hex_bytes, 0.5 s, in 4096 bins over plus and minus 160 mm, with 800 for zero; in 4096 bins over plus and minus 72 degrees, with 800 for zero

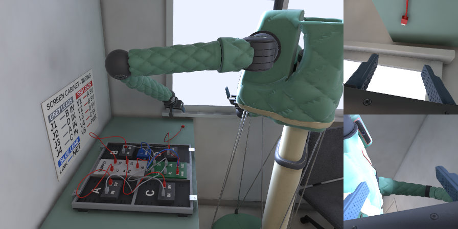R 399 486 1450, -40 -86 -31, -78 14 60, 110. L 47 642 1487, 31 69 66, -92 4 40, 71. Base. Camera 1664, 0 41 91, 100 -1 0

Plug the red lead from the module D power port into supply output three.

7FB7F880580080080000088F80E8AE7FE80981C59A800800800
